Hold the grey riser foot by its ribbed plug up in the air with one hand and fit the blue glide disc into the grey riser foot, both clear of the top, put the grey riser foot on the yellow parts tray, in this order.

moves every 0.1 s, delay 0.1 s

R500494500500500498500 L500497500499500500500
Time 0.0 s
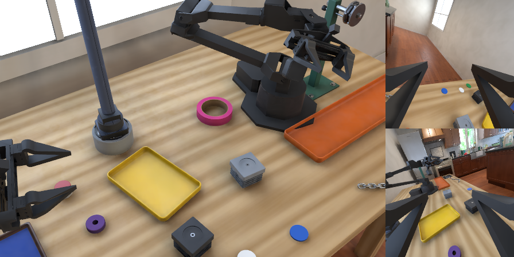C542 R451626351596509528524527407066 L571615406506508400405468492066

R504497501499499500500 L500501496502501500500
R510502502497498502500 L499507489506503498500
R516507504496497505500 L497514481511506496497
R522510505495497506500 L494519474515509494500
R524511507494496507497 L491522469518511492496
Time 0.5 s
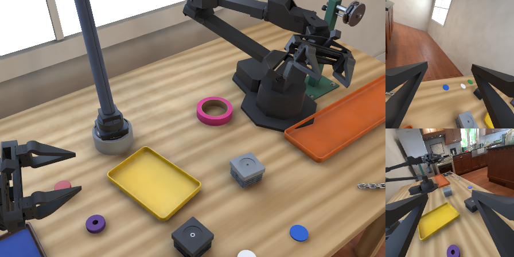C542 R453628351595513529525526407066 L571619403503515401405471492066

R526511508493496508500 L490525467519512491500
R527512508492495509500 L490526467520512491500
R528512508491495509500 L490526467520512491500
R528512508491495509500 L491526468520511491497
R528512509491495509500 L491525468520511490500
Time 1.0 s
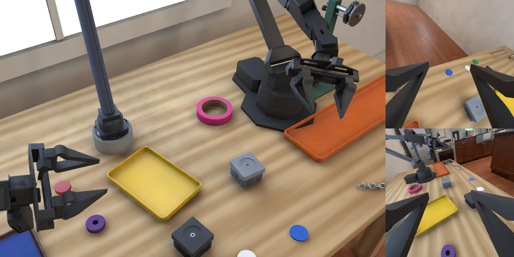C542 R462634354590528533528520406063 L567631392492542410402483501059

R528512509492494509497 L491525468520512490500
R528512509491494508500 L491525468520512490500
R528512509491494508500 L491526469520512491497
R528512509491495508500 L491526469520512491500
R528511509491495508500 L491526468520513491500
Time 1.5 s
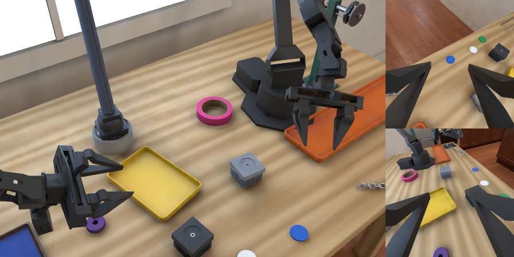C542 R472642358582545535533514407060 L563644380485569429401493513056

R528511509491495508500 L491526468520513490500
R527510508491494508497 L492526467520512490496
R526510509492494508500 L492527467520512491500
R525509509492494507500 L493527467520512491500
R523507508492495506500 L493526468520512491500
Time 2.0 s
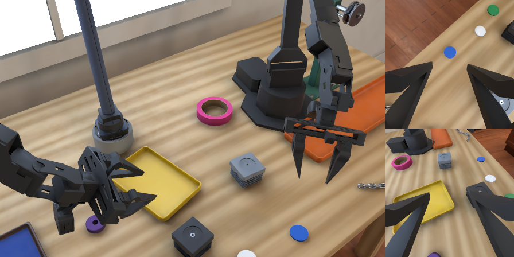C542 R481647361573558536537511408060 L560655370485586452404498526052

R521506507493495505500 L493525469519511491500
R519504506494496505500 L493521471516510492500
R517503506495496504500 L494517475513508494497
L495510482508505496497
hold
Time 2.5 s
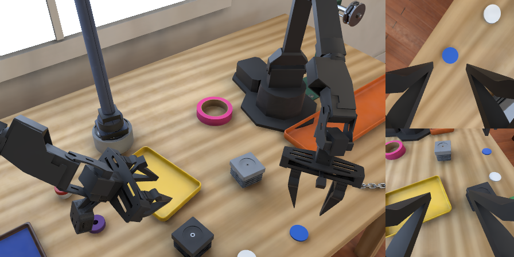C542 R487652363565567534541507409057 L558666360490597477408500539049

hold
hold
R504493502
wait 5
L497505491498501500500
L495516488498502499500
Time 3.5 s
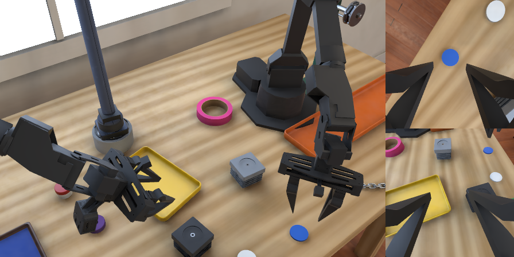C542 R488652363565568534542506409057 L558667359491597479408500540049

L494524486498503498500
L493527487
L495526491499502499500
L496523496
L498516499500501500500
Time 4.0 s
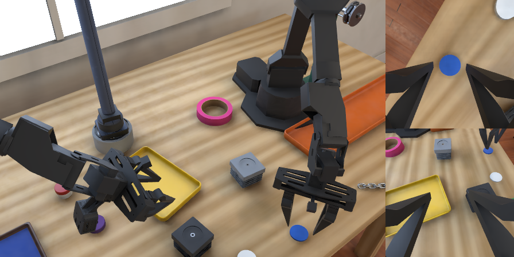C542 R488652363565568534542506409057 L556676357492598479409502542049

hold
hold
hold
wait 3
L498501500500501500460
L498501500500501500460
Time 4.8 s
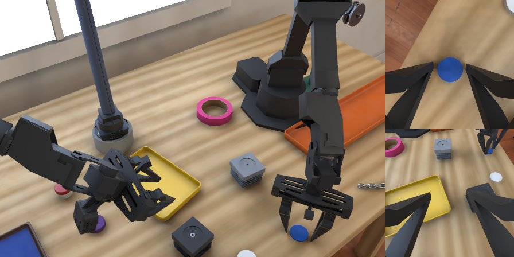C542 R488652363565568534542506409057 L556680356492598479409502542049

L497501500500500500460
L498501500500500500462
hold
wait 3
L494488499498501500500
L491476498497502500500
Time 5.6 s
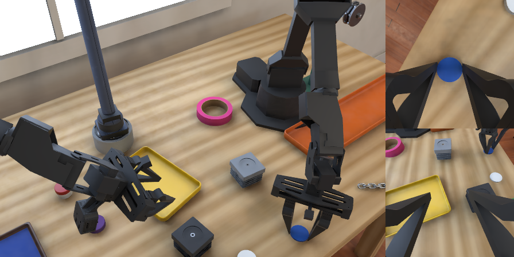C542 R488652363565568534542506409057 L556680356492598479409502542037

L487464498496503500500
L483452497493504501500
R503493502500500499500 L471450500493507501500
L458456507494511501500
L444466513495515501500
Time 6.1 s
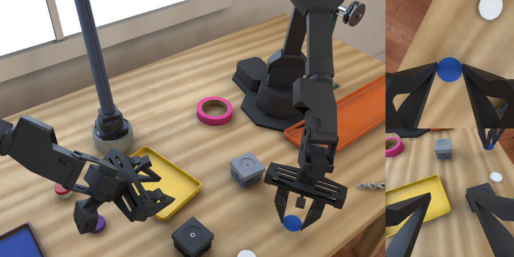C542 R488653363565568534541506409057 L550672359491598480412502547037

L437476515495517501500
L433488518497519501500
L432498519499519500500
L433501519499519500500
L438505518500518500500
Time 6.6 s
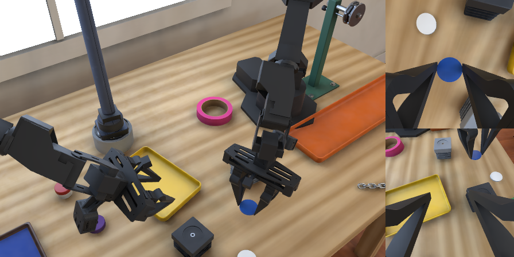C542 R488653363565568534541506409057 L527668365486597481425502566037

L453516514500514500500
L469525509500509500500
L483527504
L493525503
L497517502
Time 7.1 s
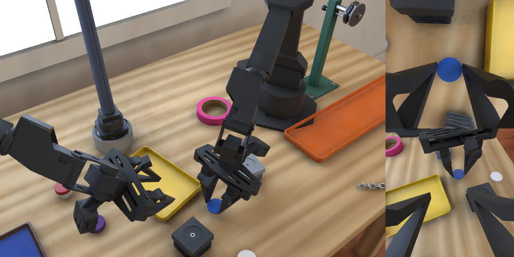C542 R488653363565568534541506409057 L512676371484598485435502576037

hold
hold
hold
R503493501 L498499500
L497498499499500501513
L497497499
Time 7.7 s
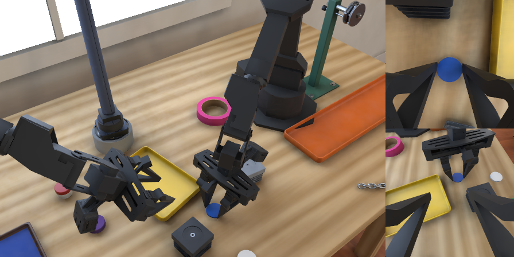C542 R488653363565568534541506409057 L512680371484598485436502576037

hold
hold
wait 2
R506495502499498500500 L500485497497500501500
R510498503498497501497 L499472496496500502500
R513500504497496502500 L499458496495500502500
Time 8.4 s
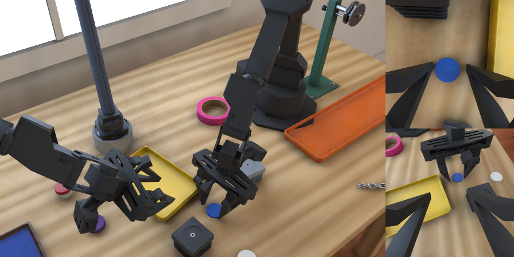C542 R488653363564569534542506409057 L512679371484598485435501576050

R515501505496494502500 L500448497493501504504
R519504507495492503500 L511450506491502507500
R523507508493490505500 L525459519489505511504
R527510508492489506500 L539473534489506514500
R529512509491488507500 L546482540488506515504
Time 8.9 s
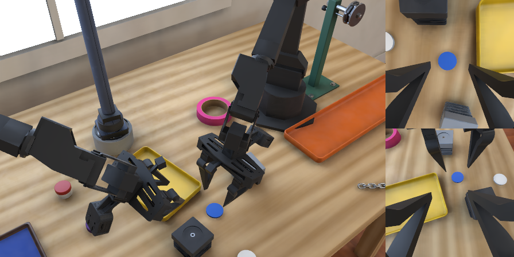C542 R493656364558574535548504412054 L514669374480596482438502579057

R530512509491488507497 L548487543488506516500
R529512509491488507500 L549489545489506516503
R527510508492488506500 L548490544489505516500
R525509507492489505500 L546491542490504515500
R523507507493491505497 L540492537491503513500
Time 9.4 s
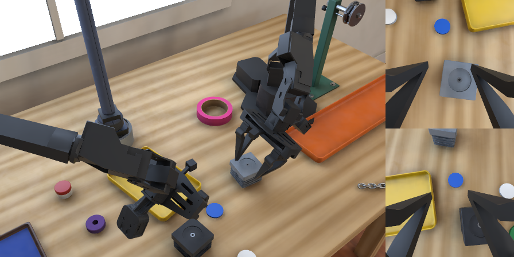C542 R504664367542584534562501422051 L535666393457586474450501587064

R519504506494492504500 L533493530492502511500
R514500505 L522494520494500508500
hold
L504496504498499503500
L501496501
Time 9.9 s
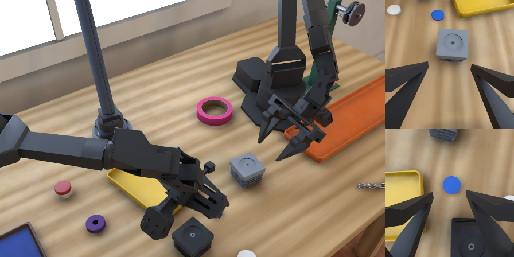C542 R509668368534589532568500427049 L545665402446579470453501588064

hold
hold
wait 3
R507497505501502498500 L495508498500500500500
R512503508503504498500 L491519495501501499500
R515508511503505498500 L485530494502502498500
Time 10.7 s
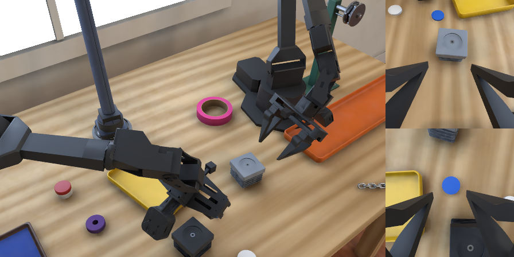C542 R510668368534589532568500427049 L545665402446578470453501588064

R515509512504505498500 L482534493
R514509511503505498500 L481531490
R512508509503504498500 L481526488500501499500
R509508506 L483520489
R505507504501501498500 L485515490
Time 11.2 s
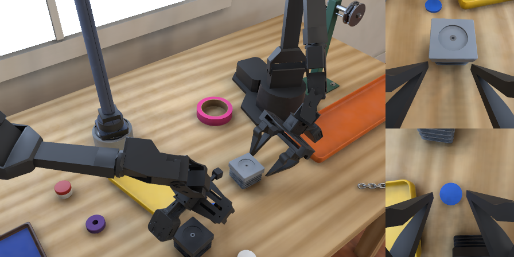C542 R513675371535588533563504423049 L539676399447580472455501589064

R504503503
hold
R501498503 L497500494
hold
hold
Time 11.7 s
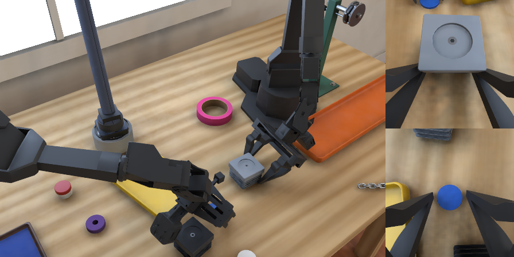C542 R514678372536587533562504422049 L536680397447580472455501589063

hold
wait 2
L496501498500497501500
L495502499500494502500
L495503500
hold
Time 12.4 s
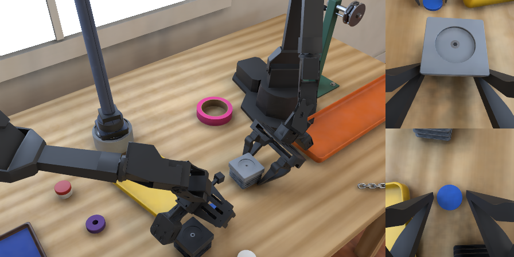C542 R514678372536587533562504422049 L535680396447579469451501587063

L497503503501499500503
hold
hold
hold
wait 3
R501498503500500500460 L498503503501500500460
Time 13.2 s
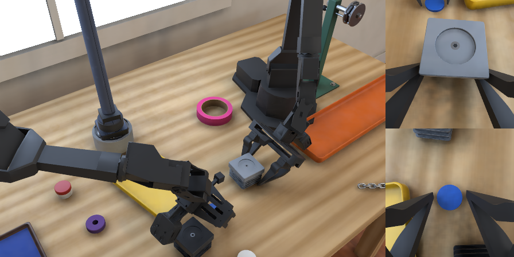C542 R514678372536587533562504422049 L535680396447579468449502586065

R501498503500500500460 L498503503501500500460
R500498504500500500460 L498503504501500500460
R500498504501499500462 L497503505502501500460
L498503505502501500490
L498503505502501500490
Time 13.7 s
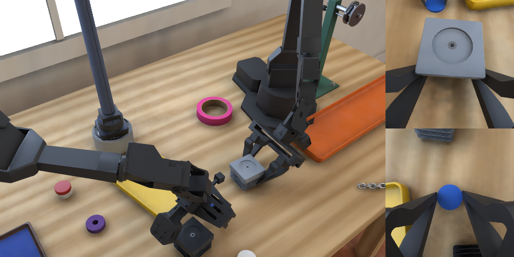C542 R514678371536587533562504422037 L535680396448579467449502586055

L498503505502501500490
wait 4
R495484502500500498500 L495495501500501500500
R490471502500501497500 L492486497499501500500
R485457501500501495500 L489478492497502500500
R483443501500502493500 L488470485494502501500
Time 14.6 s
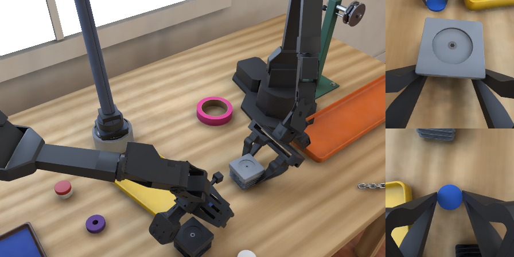C542 R513678372536587534562505422037 L534679397448579469449500586055

R477429501500503491500 L483464481493503501500
R470420500500505491500 L476462481494505501500
R463417501500507492500 L469465482497507500500
R460417502500509493500 L463469481498509500500
R459418503500511493500 L458472480498511500500
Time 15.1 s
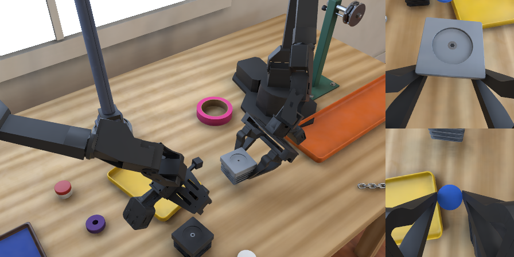C542 R502665372538587532558504419037 L528671393446579470451501587055

R458419504500511493500 L455474480498512501500
R459420504500511493500 L455478480499512501500
R464425505500511494500 L456480481499511501500
R487445511500509496500 L459481482498510500500
R511469518 L461481483498509500500
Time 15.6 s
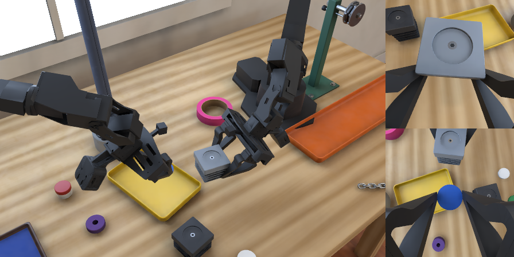C542 R486643372544586525545503411037 L512663387443579477464500593055

R527485521500502498500 L465482484498509501500
R532495519 L469484486499508501500
R523500513 L477488489
R514497508
hold
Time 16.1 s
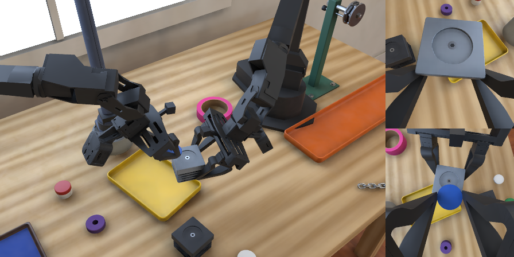C542 R492639378545586523540503409037 L500659382441579484474500596055

L495493496
hold
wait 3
R506496505501500498500
R510500507502500497500
R513504510503500497500
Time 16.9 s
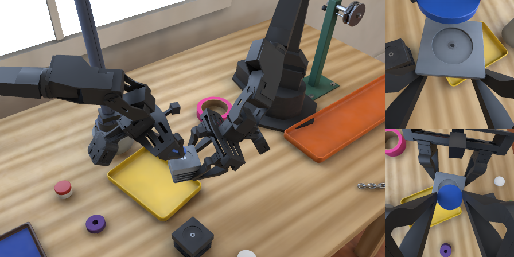C542 R494640379545586523541503409037 L499659382441579484475500597055

R514505510503500497500
R511507508502500498500
R506507506
R504504505501500499500
R502500504
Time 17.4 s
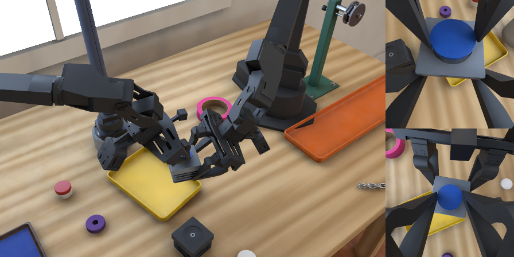C542 R497645381545585525540506409037 L499658382441579484475500597055

hold
hold
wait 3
R501496502500499499510
R501496502500499499507
hold
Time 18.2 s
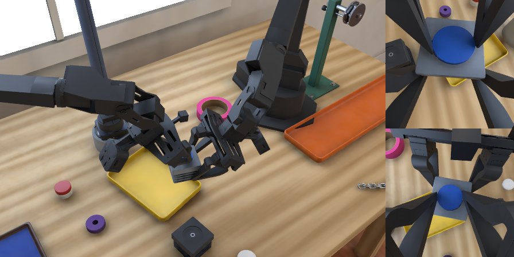C542 R497645381545585525540506409045 L499659382441579485475500597055

hold
R501487502500500497500
R501471501501500495500
R501461500501500494497
R501458500
R501458499501501493489
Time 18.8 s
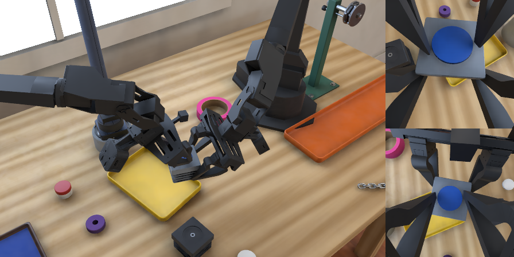C542 R497645381545586526540506409041 L499659382441579485475500597055

R501461498
R501467498500501493492
R500475499500501495500
R500480499
hold
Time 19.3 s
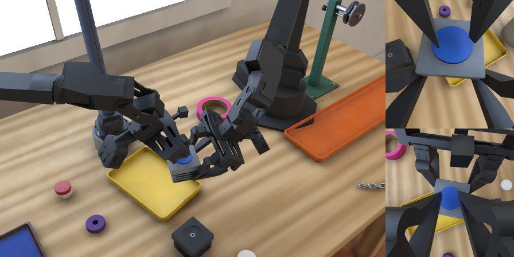C542 R497643381545585525540506409024 L499659382441579485475500597055

hold
hold
hold
R500478501
R499481503501500495500 L497493496498500501500
R498493503501500498500 L496486495496500502500
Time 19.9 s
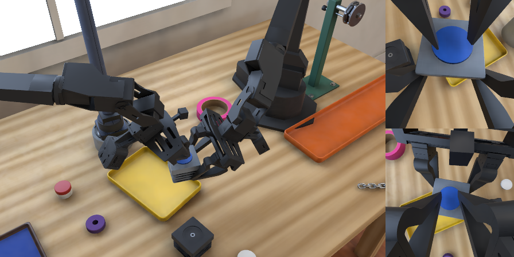C542 R497644381546585525540506408024 L499659382441579485475500597055

R497505503500500501500 L496478493494499503500
R496508503500499502500 L495475492494499504500
R496510502499499503500 L495473490493498504500
R495510502
R496506502500499502500 L495475491
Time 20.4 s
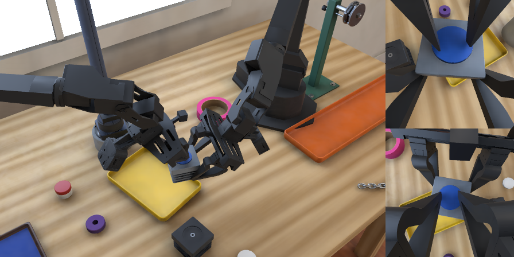C542 R497645381545586525539506408024 L499659382441579484475501597055

R500487502500499498500 L496485495497499503500
R503467502501500493500 L498495499500500502500
R501458500501500492500 L498497500500500501500
R497452498
R488450494501500493500 L499498500
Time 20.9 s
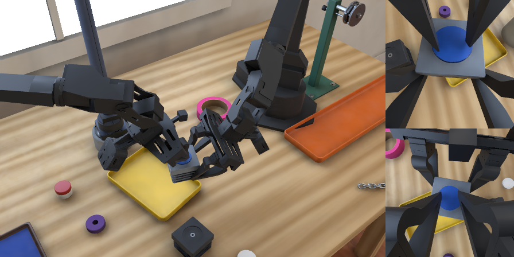C542 R497645381545586525540506408024 L499659382441579485475501597055

R479452491501500494500
R480461491
R485468494500500496500
hold
hold
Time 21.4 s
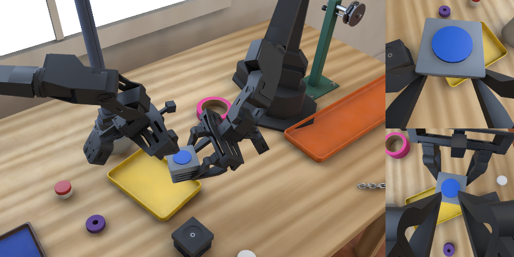C542 R492638379546585526540506408024 L499659382441579485475501597055

R485470494 L494497499499506501500
R473466490501501494510 L489497500499512501500
R460464487 L484497500498519501500
R454465486501501494521 L482496500498522501500
R451469488 L482498501498524501500
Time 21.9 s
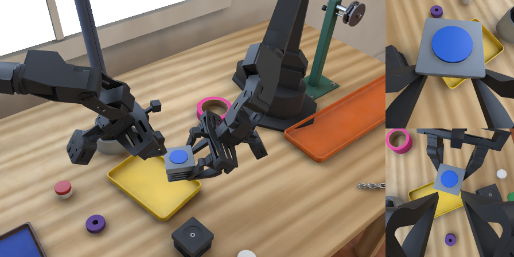C542 R484636377546585526540506408038 L497660383440580492488501599055

R451473490500500495515 L482498502499524500500
R452475491 L482499503499524500500
R454477493500501495511 L482499503499525500500
R458479494 L482499504498525500500
R464481495 L482499503498525500500
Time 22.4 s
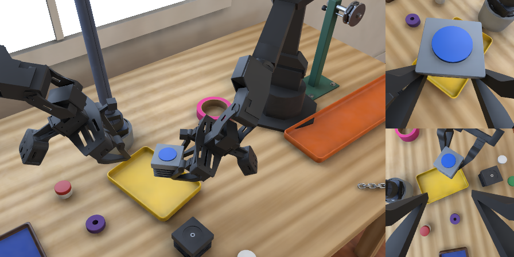C542 R464632374546585526539506408065 L490662386442580514524501597055

R474483496500500496500 L482499503498525501500
R483484497 L482500503499525501500
L482507504499524501500
L481515504499521500500
L483526504499515500500
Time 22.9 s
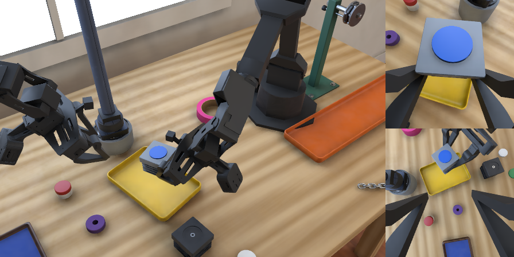C542 R458631373546585525539506408065 L485665388450581531553501585055

L485534504
L488532502
L490526499
L493516500
hold
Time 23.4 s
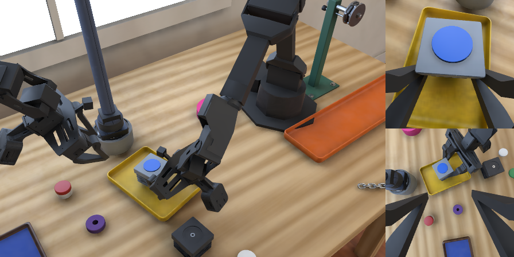C542 R458631373546585525539506408065 L481677389453581535560501580055

hold
hold
L497492498499500501500
L497487497497500502511
L496486496
hold
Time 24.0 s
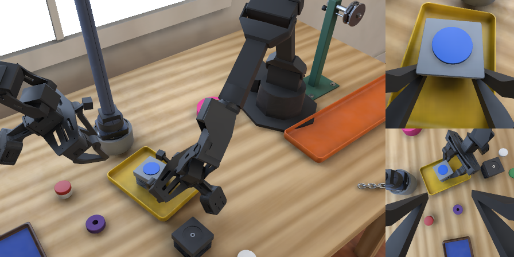C542 R458631373546585525539506408065 L481678389452581534559501580061

hold
L496485496
L496478494496500503500
L496471491495500504500
L500467488494500504500
L505464484
L511463481
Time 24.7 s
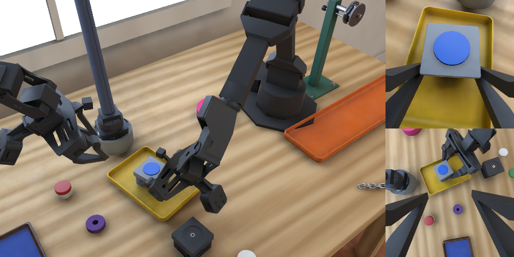C542 R458631373546585525539506408065 L481676389452581534560502580066

L515460480
L517450480
L519441480495499502500
L517434482
L515433485
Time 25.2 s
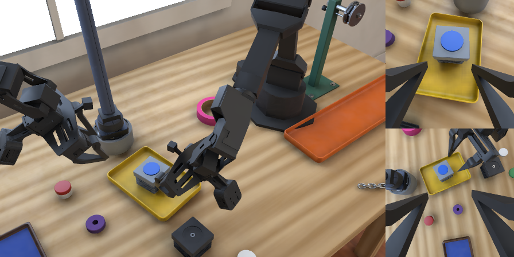C542 R458631373546585525539506408065 L489664383452581534559502580066

L510445489
hold
hold
hold
L499479496
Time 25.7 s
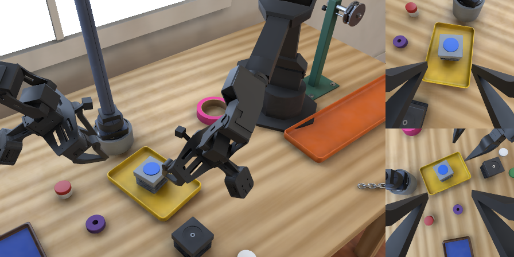C542 R458631373546585525539506408065 L491655381452581534560502580066

hold
hold
hold
hold
hold
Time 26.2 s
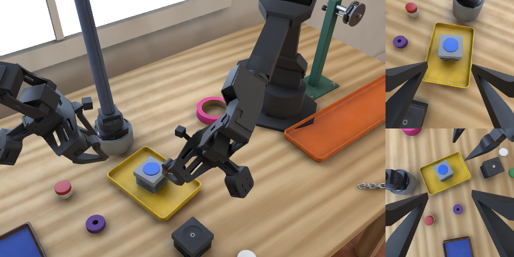C542 R458631373546585525539506408065 L491655381452581534559502580066

hold
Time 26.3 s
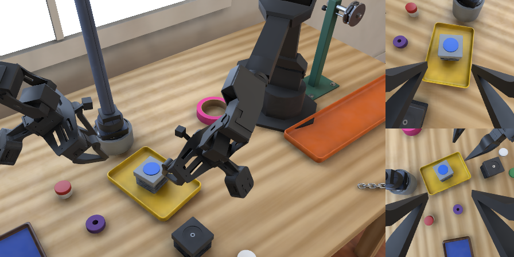C542 R458631373546585525539506408065 L491655381452581534559502580066

hold
hold
hold
hold
hold
hold
hold
hold
hold
hold
hold
hold
hold
hold
hold
hold
hold
hold
hold
hold
hold
hold
hold
hold
hold
hold
hold
hold
hold
hold
hold
hold
hold
hold
hold
hold
hold
L499482497496500502500
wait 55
L499484497
hold
hold
hold
hold
hold
hold
hold
hold
hold
hold
hold
hold
hold
hold
hold
hold
hold
hold
hold
hold
hold
hold
hold
hold
hold
hold
hold
hold
hold
hold
hold
hold
hold
hold
hold
hold
hold
hold
hold
hold
hold
hold
hold
hold
hold
hold
hold
hold
hold
done
